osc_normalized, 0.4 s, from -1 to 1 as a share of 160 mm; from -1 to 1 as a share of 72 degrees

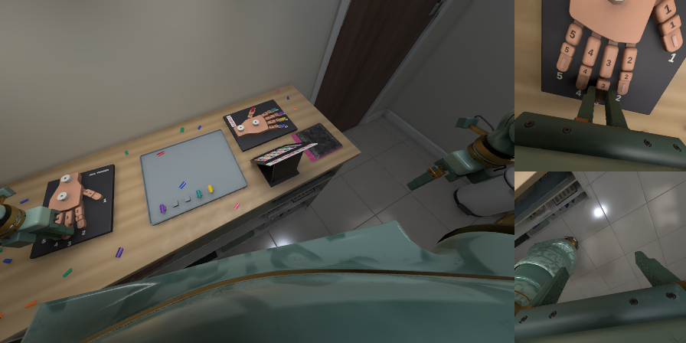R 236 -523 132, 0 0 -100, 0 -100 0, 110. L 334 510 38, 0 0 -100, 19 -98 0, 17. Base. Camera 133 -14 549, 48 -10 -87, -21 -98 0

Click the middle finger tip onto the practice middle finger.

[0.000, 0.000, 0.000, 0.000, 0.000, 0.000, -1.00, 0.007, -0.003, -0.038, 0.000, 0.000, 0.000, 0.99, 0.000, 0.000, 0.000]
